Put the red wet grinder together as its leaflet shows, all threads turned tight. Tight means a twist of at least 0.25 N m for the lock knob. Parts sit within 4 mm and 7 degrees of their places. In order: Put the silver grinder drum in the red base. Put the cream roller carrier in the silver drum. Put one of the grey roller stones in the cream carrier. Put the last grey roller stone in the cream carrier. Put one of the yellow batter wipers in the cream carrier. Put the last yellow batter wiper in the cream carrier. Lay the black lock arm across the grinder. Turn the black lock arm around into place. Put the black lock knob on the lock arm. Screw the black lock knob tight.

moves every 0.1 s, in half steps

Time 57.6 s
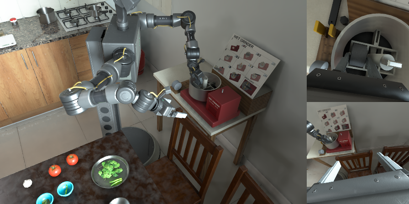C542 R527703469569559542555495417110e417676453 L583788631535591520549500413050e556684662

L501458502
L495446504
L491440510500498500503
L479440518
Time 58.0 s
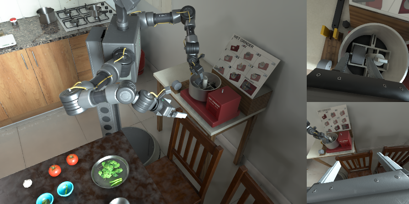C542 R527703469569559542555495417110e417676452 L582779632536591520549500413052e555677665

L468446529500498500505
L454458543
L443468555500498500506e491462544
L430482566e491470544
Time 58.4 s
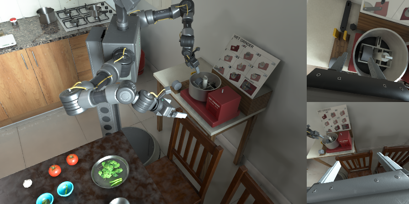C542 R527703469569559542555495417110e417676452 L573769641536591520550499414063e554669672

L422494571501496502504
L422506567
L425520557e499504513
L430536543500498500500e505518492
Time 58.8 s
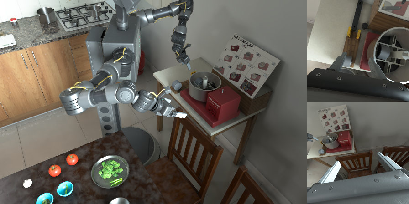C542 R527703469569559542555495417110e417676452 L558771653535591521552499414067e553667679

L438550529500498500503
L445568512
L451580501
L459584494
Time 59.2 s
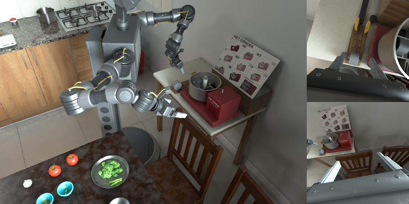C542 R527703469569559542555495417110e417676452 L547784655535591521552499415070e555679673

L469580490
L475568490
L482552492
L490534495
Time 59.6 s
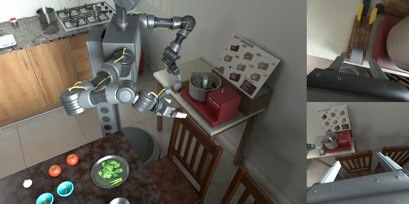C542 R527703469569559542555495417110e417676452 L543797653535591521552499415070e556693667

L495522498
hold
hold
hold
L498510501e497506492
